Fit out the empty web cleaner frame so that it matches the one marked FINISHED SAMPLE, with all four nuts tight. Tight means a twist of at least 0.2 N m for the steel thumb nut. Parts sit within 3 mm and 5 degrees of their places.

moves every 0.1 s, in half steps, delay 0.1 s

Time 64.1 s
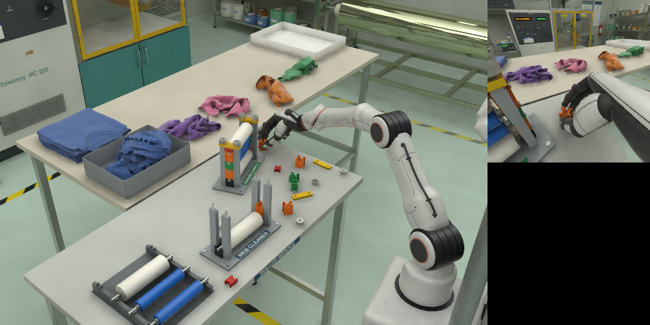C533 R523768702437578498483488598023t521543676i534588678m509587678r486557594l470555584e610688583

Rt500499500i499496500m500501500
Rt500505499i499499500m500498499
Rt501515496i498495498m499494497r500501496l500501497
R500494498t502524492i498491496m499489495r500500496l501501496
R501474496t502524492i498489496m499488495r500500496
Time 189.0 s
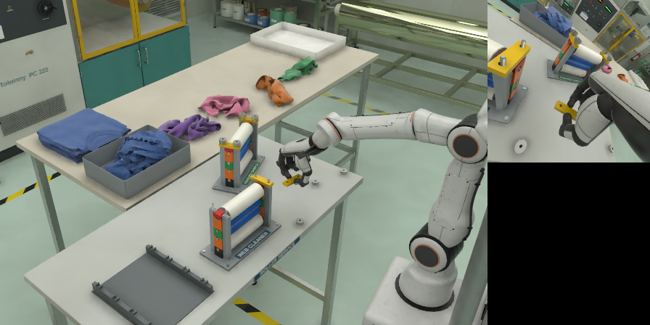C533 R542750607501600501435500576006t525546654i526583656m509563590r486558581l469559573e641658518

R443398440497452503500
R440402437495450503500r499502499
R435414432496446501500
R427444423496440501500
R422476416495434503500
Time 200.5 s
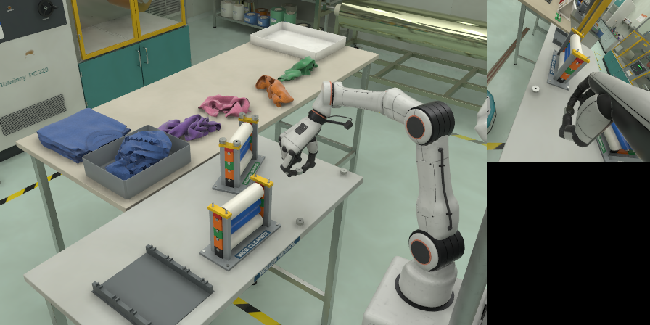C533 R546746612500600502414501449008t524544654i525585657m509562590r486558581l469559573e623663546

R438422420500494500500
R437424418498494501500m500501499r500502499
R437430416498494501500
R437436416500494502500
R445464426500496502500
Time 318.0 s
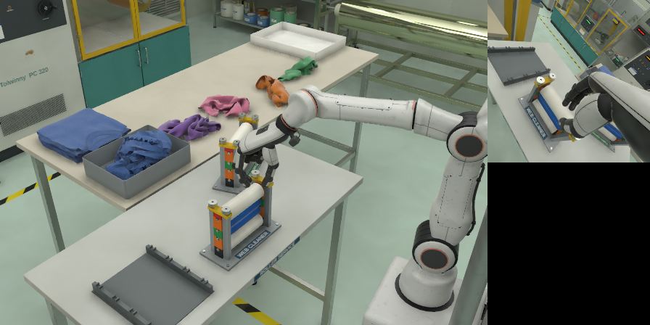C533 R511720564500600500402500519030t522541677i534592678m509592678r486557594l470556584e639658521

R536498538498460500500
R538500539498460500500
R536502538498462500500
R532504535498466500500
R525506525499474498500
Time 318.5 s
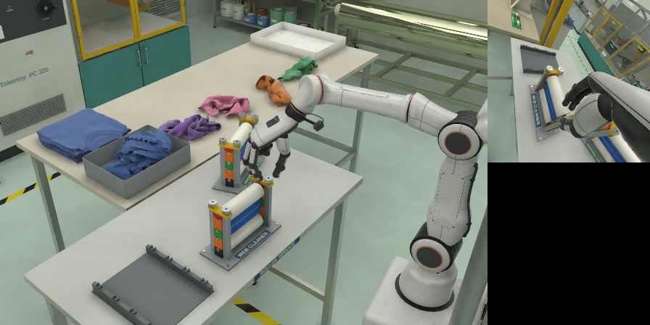C533 R520719574499600500401499483030t522541677i534592678m509592678r486557594l470556584e635658523

R515506514500484498500
hold
hold
hold
hold
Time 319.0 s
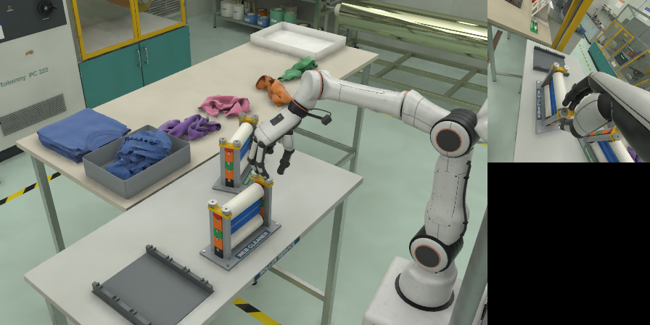C533 R523720577499600500405499470030t522541677i534592678m509592678r486557594l470556584e632658525

R494500500500494500500
R485500500500490500500
R487500501
hold
hold
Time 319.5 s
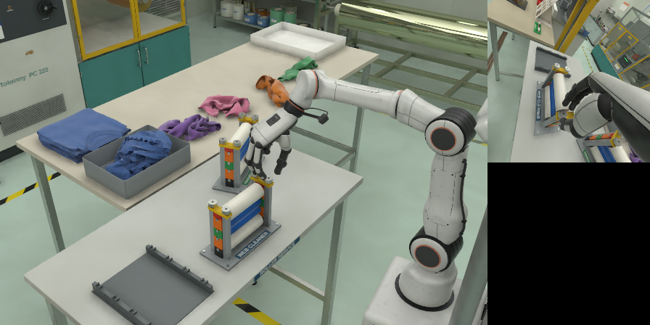C533 R521721577500600500406500466030t522541677i534592678m509592678r486557594l470556584e629659528

hold
R504510501
R504522501
R502526499500498502500
R502520499t500503500i500498500m500497500
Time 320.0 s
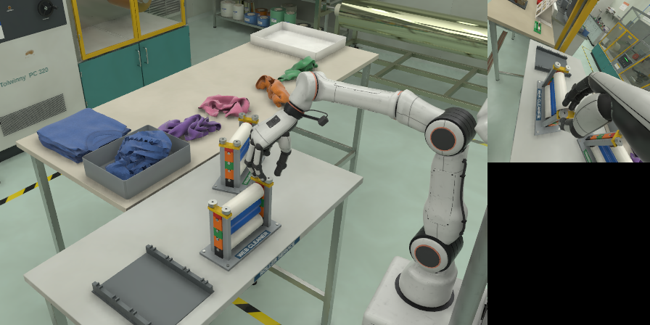C533 R521723578499600500406499466030t522541677i534592678m509592678r486557594l470556584e629659528

R502508500502502500500t500505500i500496500m500495500
Rt500505500i500495500m500495500
R502498499500502500500t500505500i500495500m500495500
R502500499500504500500t500504500i500495500m500499500
R502500500500506500500t500504500i500495500
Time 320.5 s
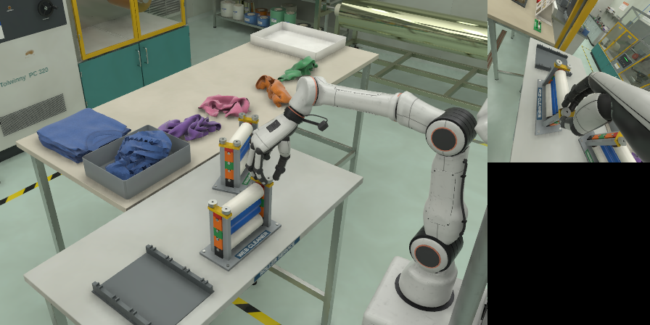C533 R521726577499600500406499466020t522546677i534587678m509588678r486557594l470556584e630659527

R502500500500510500500t500505498i499498499m500496498
R502500500500524500500t501516495i498493497m499490496r500500496l500500497
R502500499502540500500t502525491i498489496m499486494
R502498499501548502500t502521493i498491497m499488495r500500496l501500496
R502496500501548502500t504523492i498490497m500487495r500500496l501501496
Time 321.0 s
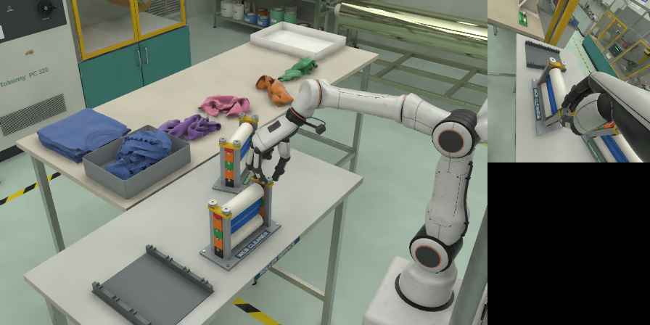C533 R521726577499600500401499485015t520549676i533584677m508586678r486557591l470556582e634658524

R500496500502548500500t506525491i498489496m500486494r500500496
R502498500502548499500t506526491i498488496r500501496l501501497
R502498500502548499500r500501496l500501497
R502498500502548500500m499485494r500501496l500501497
R502498500502548500500t508526490m498486494r499501496l500501497
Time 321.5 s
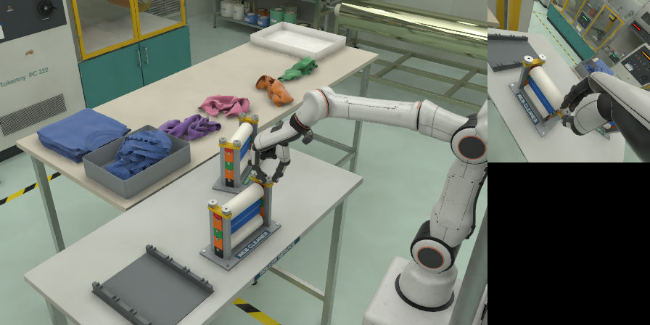C533 R521726577500600500404499529013t518550676i534583677m510586678r486558585l470557577e642658518

R501498502500546498500
R501498502500530498500t510526490i497490496m498484493r499501498l500501498
R501498502500512498500r500502498l500501498
hold
hold
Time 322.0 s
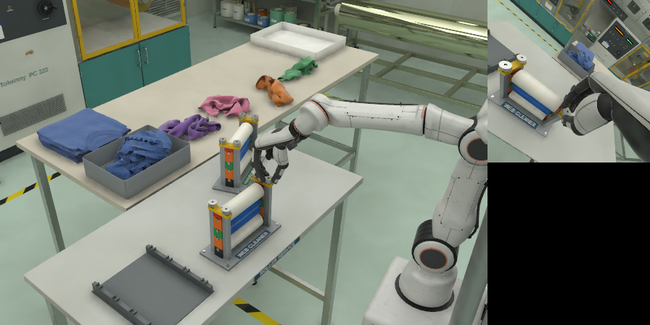C533 R521726577499600501418499557012t518550675i534583677m508585678r486559581l469559573e645659518

R501496504498518500500t510526491i497489496m500486494r499502499
R500496506498534500500
R500496506498538500500
R501496504500538500500t511527490
R501496504500540498500
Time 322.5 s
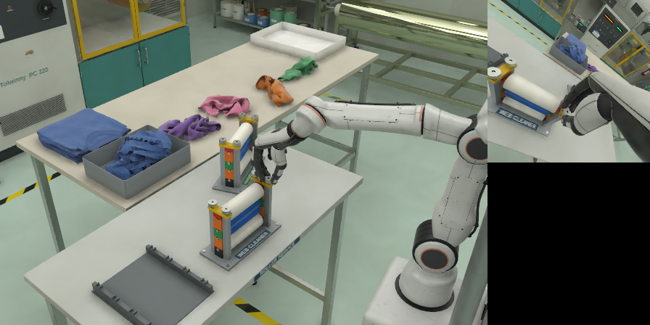C533 R521726577500600500429500571013t518550676i534583677m508585678r485561579l469559572e644659519

R501496504500536498500
R501496504500524498500
Rt513527490i497489496
hold
hold
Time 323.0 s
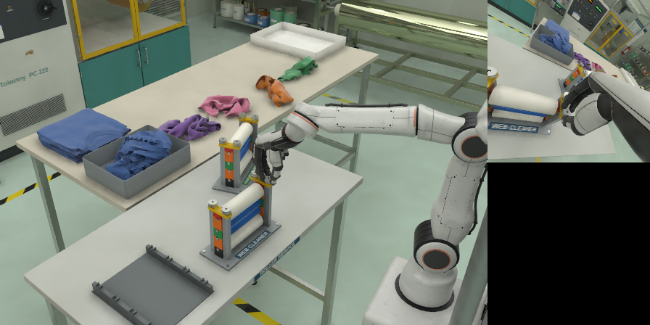C533 R521726577500600501448500586013t517549676i534582677m508585678r485561579l469559572e641658520

R504496507500514500500
R504498507500524500500t514528490
R504498507500530500500
R504498507500528500500
R504498507500518498500t515528490
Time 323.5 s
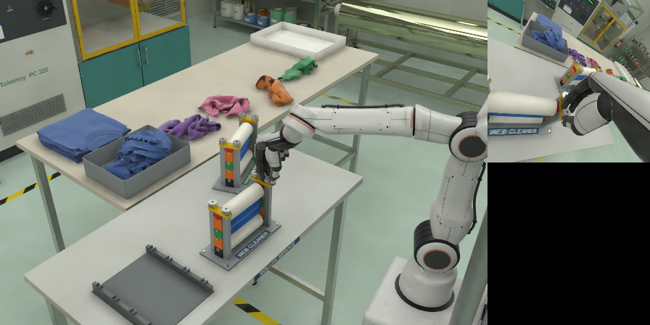C533 R521726577500600501459499591013t518549676i534582677m509585678r485561579l469559572e639658521

hold
R504498507t516528490
hold
R501498502500500500500t517529489
hold
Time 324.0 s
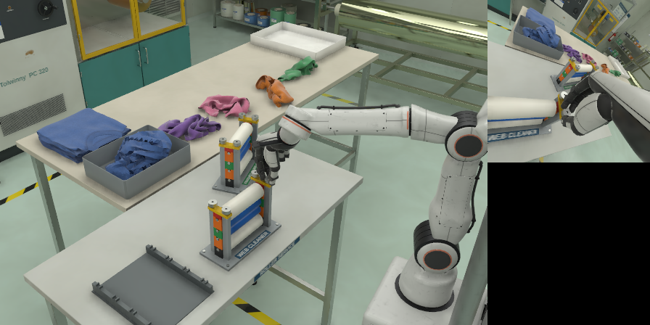C533 R521726577500600501465499594013t518549676i534582677m509585678r485561579l469559572e637658522

R503498503
hold
R502500500500500500500
hold
R501498502
hold
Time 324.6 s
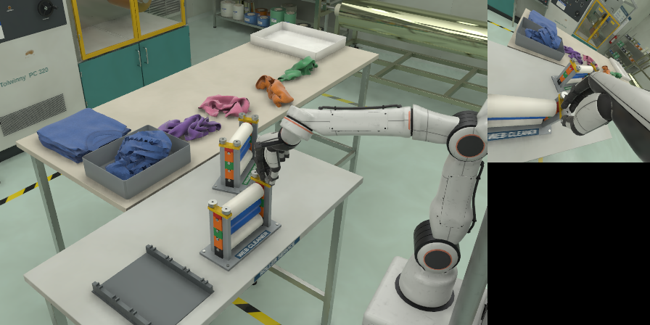C533 R521726577500600502463498593013t519549676i534582677m508585678r485561579l469559572e638658521

Rt514527490m499487494
Rt508513496i498495498m500494497r501500500l499500500
Rt500499500i500501500m501500500
Rm500501500
Rt501499500i500502500m500501500
Rt501499500i500502500m500502500r499500500l501500500
Rt501498500i500503500m500503500
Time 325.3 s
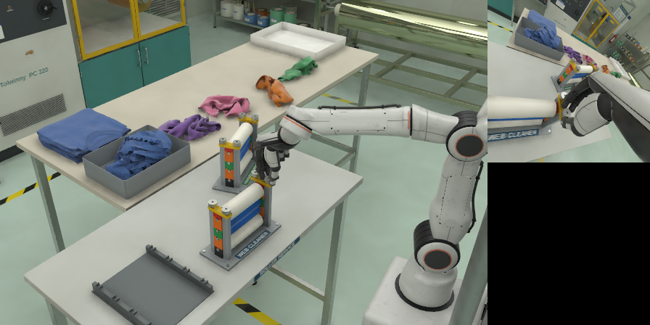C533 R521726577500600501464499593019t518545676i534585677m509587678r486561579l468559572e637658521

Rt502498500i500504500m500503500
Rt501498500i500503500
Rt501499500r500499502l501498503
Rt501499500r500498506l501499504
Rt502500500i500501501r500498505l502496506
Rr500498509l501498507
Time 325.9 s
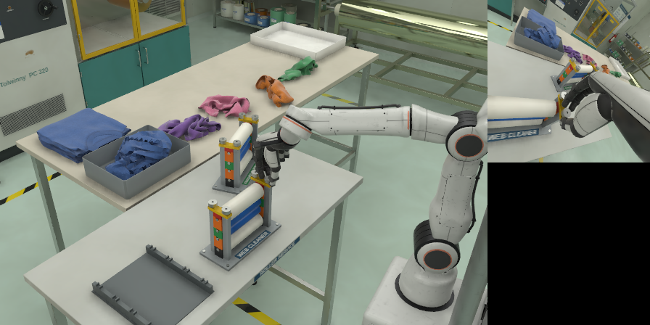C533 R521726577500600501464499593025t519543676i534588677m509590678r486560582l469558575e637658521

Ri499501501l500500505
Ri499501500r500499507l500500504
Rm500501500r500500503
R501486502t500498501i500502500m500502500r500500502l501500502
R502464509498494500500r500500501l501500502
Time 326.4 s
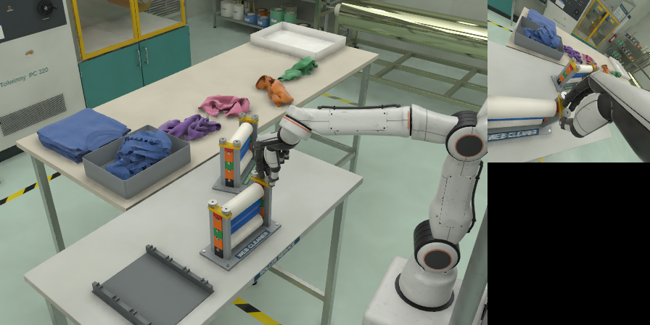C533 R521726577500600501464499593026t521543676i533590678m509590678r486557593l469556582e637658521

R497458514498476500500t500498500
R492472516498454500500
R488488515498442500500
R488494515500442502500
R488498513499446504500
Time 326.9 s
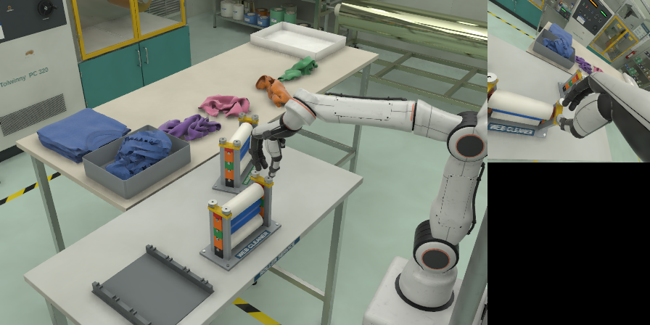C533 R519719580502600500439501579030t521541676i534592678m509592678r486557594l470556584e638658521

R491498512499450504500
R490498514499452504500
R490498514499454504500
R490500514500454502500
R491502512500452502500
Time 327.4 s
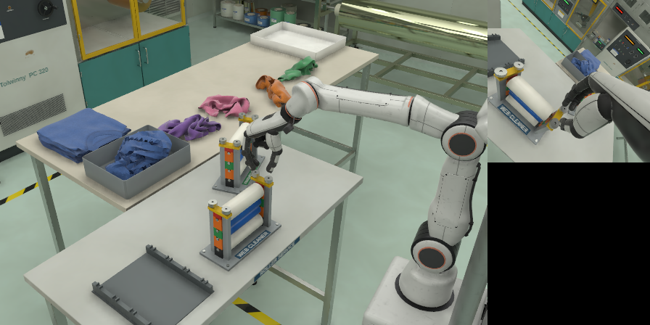C533 R515719583500600500409500542030t521541676i534592678m509592678r486557594l470556584e636658522

R491504512498452501500
R491506512498454501500
R493506511498464501500
R494504507498474501500
R499502504498486501500
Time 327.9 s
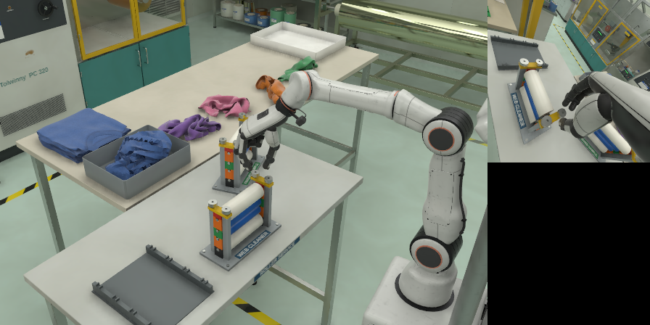C533 R512720586500600501400500501030t521541676i534592678m509592678r486557594l470556584e627659529

hold
R502498499500500500500
R502498499500500500500
hold
R502500500
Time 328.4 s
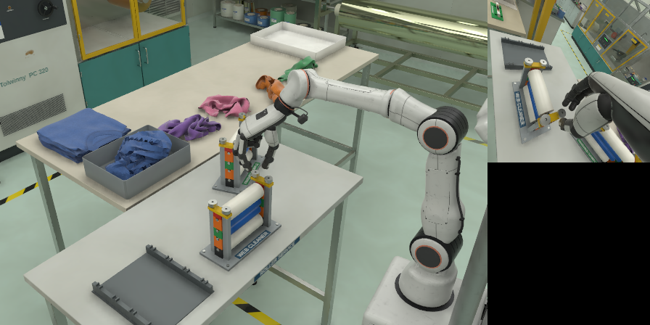C533 R512720587499600500400499494030t521541676i534592678m509592678r486557594l470556584e625659530

R500508498500498500500
R501520496
R499526496500496500500
R499524496501496502500t501501500i500498500m500499500
R500514498t501505500i500494500m500495500
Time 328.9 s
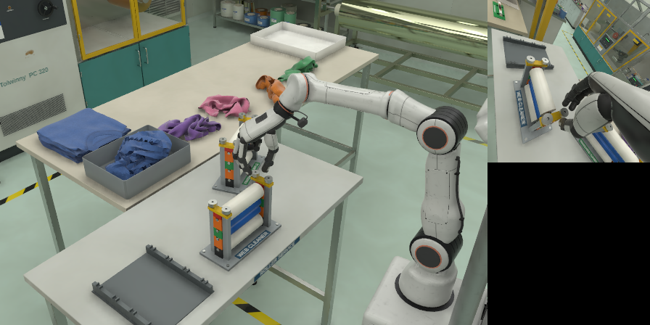C533 R511724586500600500400500492030t521541676i534592678m509592678r486557594l470556584e625659530

R503504497
R502500499500502500500t500504500i500494500m500495500
R502498500500504500500t500504500i500493500m500495500
R502498500500506500500t500501500i500499499m500494499
R502498499500508500500t500505498i499495498m500497498
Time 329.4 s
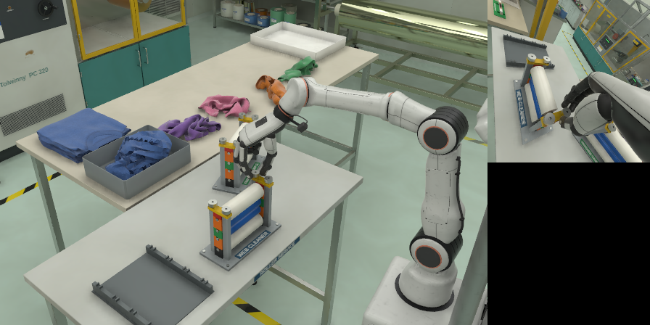C533 R511726586499600500400499493019t522545677i534585679m509586678r486557594l470556584e625659530

R502498499500518500500t501517495i498490496m500493496r500500496l500500497
R502498499500534500500t503527491i497485495m500488494l501500496
R502498499502544500500t504529490i497485495m499487494r500500496l501501496
R502496500502548500500t505529490m499486494r500500496l501501496
R502496500502548500500t508529490r500500496
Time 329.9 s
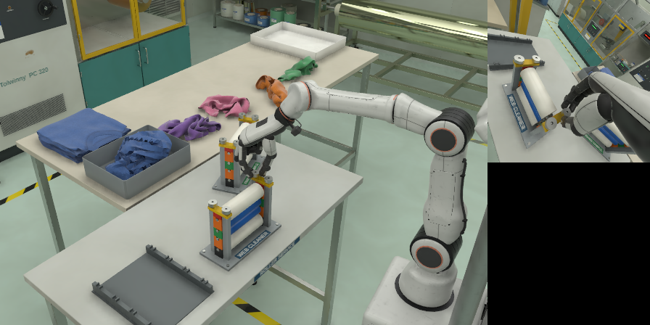C533 R511726585499600500401499516015t518547676i534582678m509585678r486557590l470556581e629659527

R502496500502548500500t510525492i498488496m500488495r500501496l501501497
R502496500502548500500t514527491i497488496m500487495r500501496l500501497
R502496500500550500500t517528490i497488495m499486493r500501496l500501497
R502496500500550500500t520528490i496488495r499501496l500501497
R502496500500552500500t523527491i496487495r499501497l500501497
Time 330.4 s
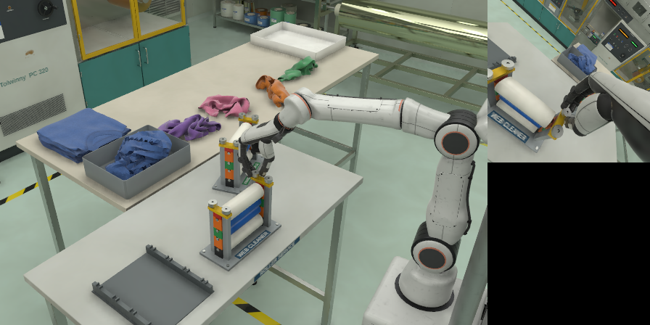C533 R511727585500600500418500557011t509550674i535581678m509584678r486558583l470558575e633658523

R503496503502538500500t519528490i496486495m499483493r499502498l500501498
R503496503502520499500
Rt519529490r500502499
hold
R504498501500500500500t521529490i496486495m500482492r500501499
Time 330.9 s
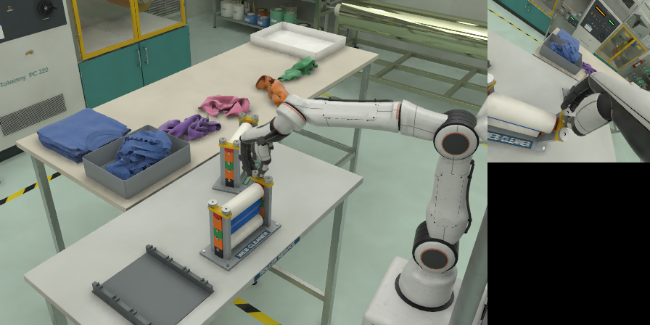C533 R511726585500600501435499576012t514550675i534580678m508585678r486560580l469559573e632658524

hold
hold
Rt521529489i496485494m498481491
hold
R502498500500500500500
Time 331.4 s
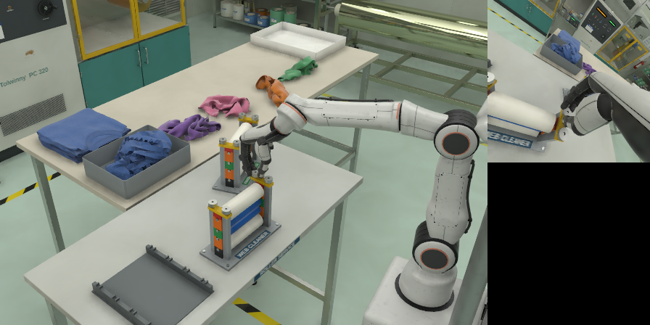C533 R511726585500600501434499575012t515549675i534581678m509586678r486561580l469559572e632658523

hold
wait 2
Rt513520494i497490496m500488495
Rt503505499i499498499m500497499
Rt500499500i500501500m500501500r501500500l499500500
Rt501499500i500501500m500501500
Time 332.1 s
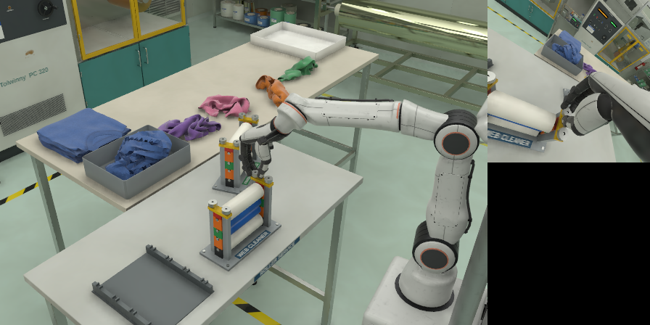C533 R511726585500600501433499574013t516549676i535581678m507585679r486561580l469559572e632658524

Rt502498500i500502500m500501500
Rt502498500i500503500m500502500r499500500l501500500
Rt503495500i500508500m500505499r499499502l502499503
Rt504495500i499508499m501504499r499498506l501499504
Ri499506500m501501500r500498505l501499504
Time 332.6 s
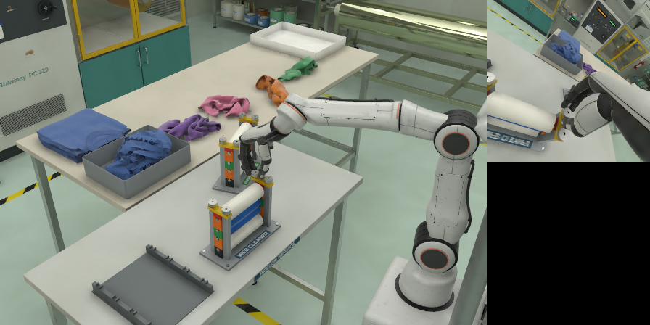C533 R511726585500600501434499575022t517545676i535586678m507589679r486560580l469559573e632658523

Rt503499501i499501500m501499500r500498509l501498507
Rl501498506
Rr500499507l500500504
Rt501500501r500500503l500500502
Rr500500502l500500502
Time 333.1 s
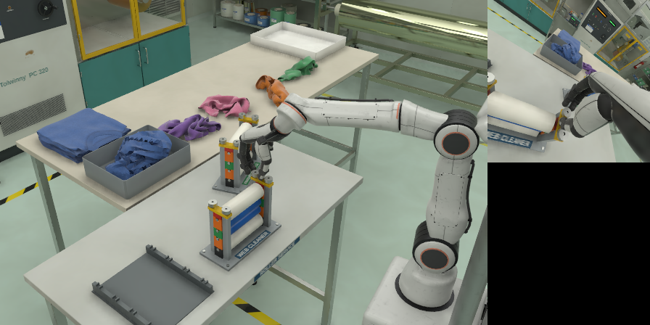C533 R511726585500600501434499575027t521542677i534590678m509590678r486557592l469556582e632658524

Rt502499500
R502498500
R504488501500502500500l501499501
R508474502t500496500i500504500m500504500
R513460499500498500500t499491500i500509500m500509500
R518452492500490502500t499486500i500514500m500514500
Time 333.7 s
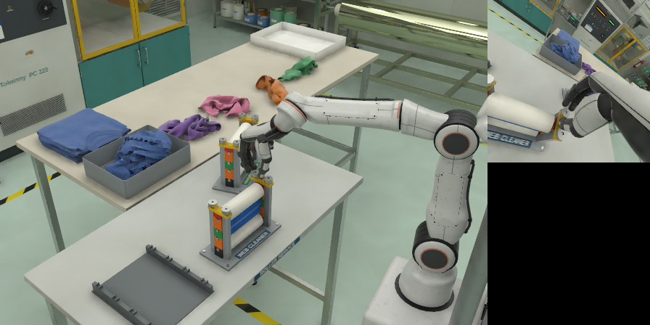C533 R511724585500600501435499576029t523541677i534591678m509591678r486557594l470555584e632658523

R528446487498482501500t499483500i500516500m500516500
R536442482498476500500t500487500i500514500m500514500
R538444481500474500500
R536448482500476500500
R533454484498478500500
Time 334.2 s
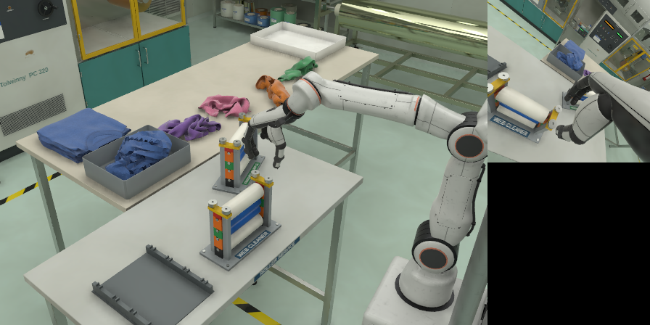C533 R519710581499600501423499563070t521521677i534612678m509612678r486557594l470555584e640658520

R528460487498482500500
R523468489498486500500
R518474492498488500500
R514482493498492500500
R509488496498494500500
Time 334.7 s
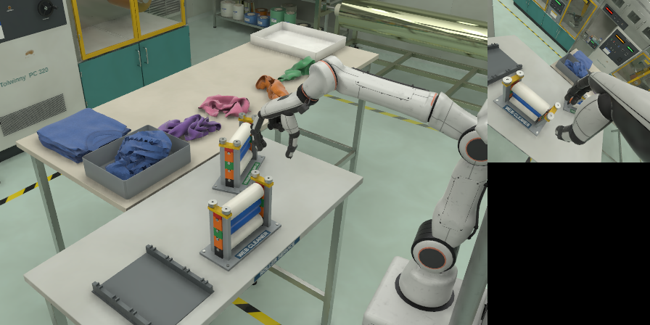C533 R525700578499600501413499550071t522520677i534613678m509613678r486557594l470555584e645659517

hold
hold
hold
R502498500
hold
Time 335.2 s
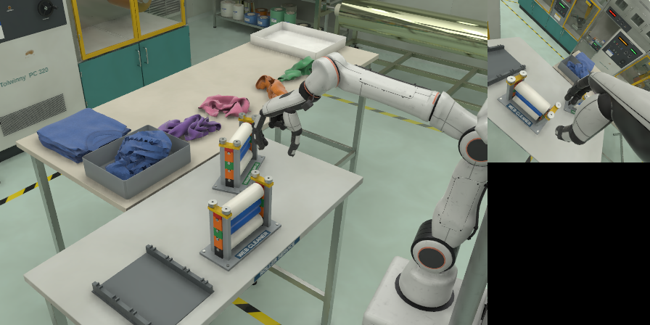C533 R526699577499600500412499547071t522520677i534613678m509613678r486557594l470555584e645659517

hold
hold
hold
hold
hold
